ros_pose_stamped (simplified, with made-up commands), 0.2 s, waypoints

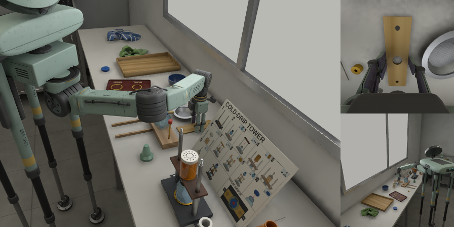R 639 358 18, 0 0 -100, -71 70 0, 54. Base. Camera 903 -628 785, -31 76 -57, 92 40 4
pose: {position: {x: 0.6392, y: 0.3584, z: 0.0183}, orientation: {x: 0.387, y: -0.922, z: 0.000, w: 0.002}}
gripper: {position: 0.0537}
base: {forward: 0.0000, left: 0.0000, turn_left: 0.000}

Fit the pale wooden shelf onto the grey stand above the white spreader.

pose: {position: {x: 0.6393, y: 0.3578, z: 0.0223}, orientation: {x: 0.386, y: -0.923, z: 0.000, w: 0.001}}
gripper: {position: 0.0454}
base: {forward: -0.0003, left: 0.0000, turn_left: 0.000}
